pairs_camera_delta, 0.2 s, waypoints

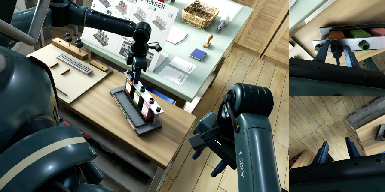R 147 158 542, -17 71 69, -65 -60 46, 46. L -41 -79 960, -16 71 69, 24 70 -67, 42. Base. Camera 1536, 16 -71 -69

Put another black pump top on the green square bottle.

R: position x=+0 y=+0 z=+0 | L: position x=+3 y=-13 z=-12 rotation rx=+0.1 ry=+0.0 rz=+0.1 | base forward=+0 left=+0 turn_left=+0.0
